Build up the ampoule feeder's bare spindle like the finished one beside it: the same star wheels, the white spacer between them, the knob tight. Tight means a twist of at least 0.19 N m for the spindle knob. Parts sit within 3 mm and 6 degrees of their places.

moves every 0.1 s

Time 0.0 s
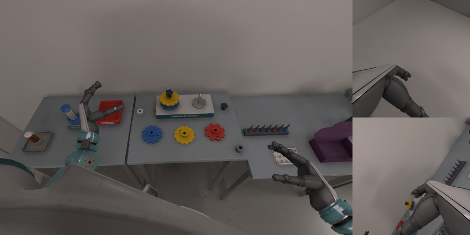C554 R566606291410491543539530587096t515488623i521606624m504606625e569607183 L442602345566487574574529439096t515512623i521394624m504394625e413602229 E521554

hold
B502500504
B508500513
B517500526
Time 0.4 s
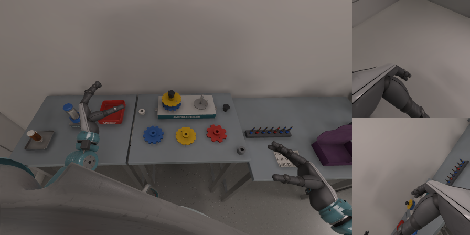C554 R567606291410491543539530587096t515488623i521606624m504606625e568607182 L443602345566486574574529440096t515512623i521394624m504394625e413602230 E521554

B525500539
B531500550
B537501559
B542501566
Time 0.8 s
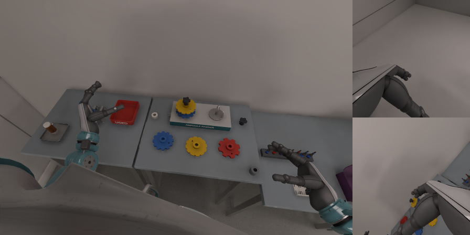C554 R566606291410491543539530587096t515488623i521606624m504606625e567607180 L442602345566487574574529439096t515512623i521394624m504394625e412602229 E521554

B545502571
B546502574
B546502574
B544502572
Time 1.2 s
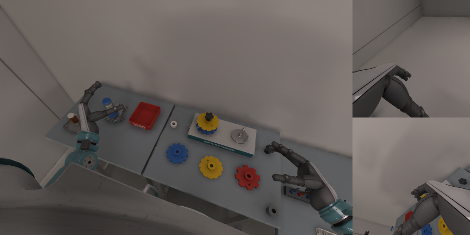C554 R566606291410491543539530587096t515488623i521606624m504606625e566607179 L442602345566487574574529439096t515512623i521394624m504394625e412602229 E521554

B542502567
B538501560
B532501552
B525500542
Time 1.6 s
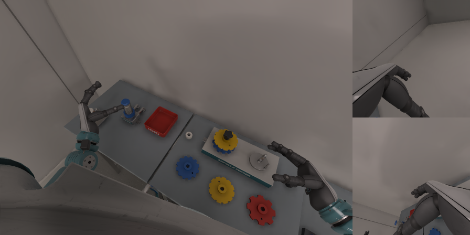C554 R566606291410491543539530587096t515488623i521606624m504606625e567607180 L442602345566487574574529439096t515512623i521394624m504394625e412602228 E521554

B518500529
B510500516
hold
hold
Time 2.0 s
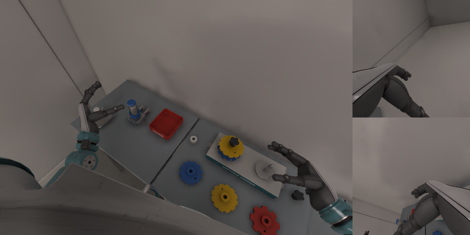C554 R566606291410491543539530587096t515488623i521606624m504606625e569607183 L442602345566487574574529439096t515512623i521394624m504394625e413602228 E521554

hold
hold
hold
hold
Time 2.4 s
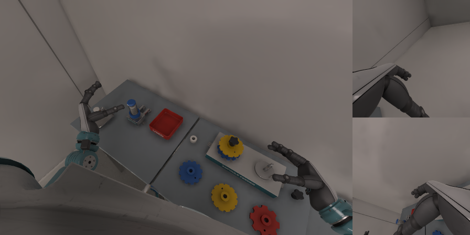C554 R566606291410491543539530587096t515488623i521606624m504606625e569607183 L442602345566487574574529439096t515512623i521394624m504394625e413602229 E521554

hold
hold
R500504500e503502498 L500504500e500503500
R500511500e508508496 L500511500e500511500
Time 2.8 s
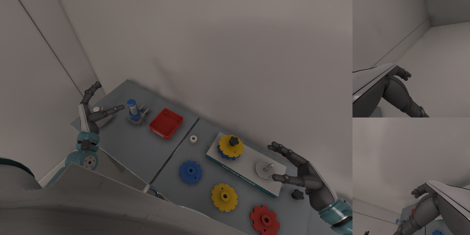C554 R566606291410491543539530587096t515488623i521606624m504606625e569607183 L442602345566487574574529440096t515512623i521394624m504394625e413602229 E521554

R500519500e509515496 L500519500e499518501
R500525500e508518497 L500525500e499521502
R500526500e506518498 L500526500e499521502
R500523500e505518498 L500523500e499520501
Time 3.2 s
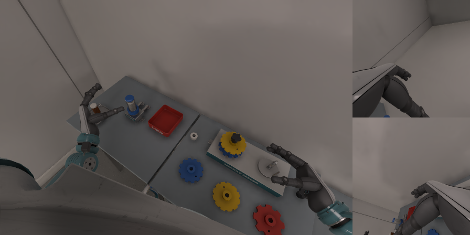C554 R566608290410491543539530587096t515488623i521606624m504606625e572606181 L442604345566487574574529440096t515512623i521394624m504394625e412602229 E521554

R500521500e506518498 L500521500e499520501
R500516500e507517497 L500516500e500520499
R500509500e507512497 L500508500e501515498
Re505504498 L500502500e500506499
